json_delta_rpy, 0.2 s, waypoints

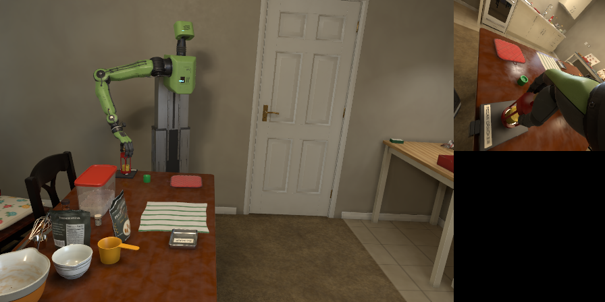R 259 -412 133, 5 -1 -100, 90 43 4, 52, tips 16 12 125, 22 78 126, 4 80 127, -13 73 122. Base. Camera 2305 -873 773, -84 47 -28, 47 88 6

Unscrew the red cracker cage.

{"arm": {"position": {"x": 0.2, "y": -2.1, "z": -1.2}, "rotation": {"roll": 0.4, "pitch": 0.6, "yaw": -2.5}, "grip": 0.57, "thumb": {"thumb_x": 0.0, "thumb_y": -3.0, "thumb_z": 0.0}, "index": {"index_x": 0.0, "index_y": 2.0, "index_z": 0.0}, "middle": {"middle_x": 0.0, "middle_y": 2.0, "middle_z": 0.0}, "ring": {"ring_x": 0.0, "ring_y": 2.0, "ring_z": 0.0}}}
